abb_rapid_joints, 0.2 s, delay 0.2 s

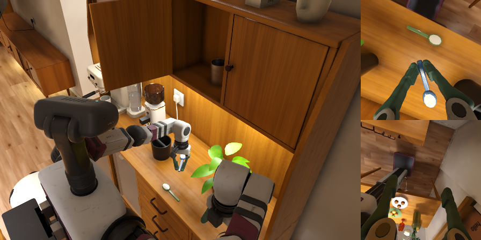R joints 13 134 119 -45 82 -156, 272 -287 469, 0 0 -100, 0 -100 0, 100. L joints 59 20 16 -154 88 -149, 543 215 106, -17 -13 -98, -63 78 0, 11. Torso joints 900. Camera -65 -534 1148, 50 61 -62, 78 -63 0
T_ROB_R: MoveAbsJ [13.4,134.0,118.6,-44.7,82.4,-155.8], vmax, fine, tool0;
T_ROB_R: g_MoveTo 100.0;
T_ROB_L: MoveAbsJ [59.3,20.3,16.1,-154.3,87.5,-149.0], vmax, fine, tool0;
T_ROB_L: g_MoveTo 10.5;
Set_torso [899.6];

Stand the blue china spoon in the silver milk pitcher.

T_ROB_R: MoveAbsJ [13.5,134.0,118.7,-44.6,82.4,-155.7], vmax, fine, tool0;
T_ROB_L: MoveAbsJ [55.7,22.2,29.4,-148.5,94.7,-140.6], vmax, fine, tool0;
T_ROB_L: g_MoveTo 5.8;
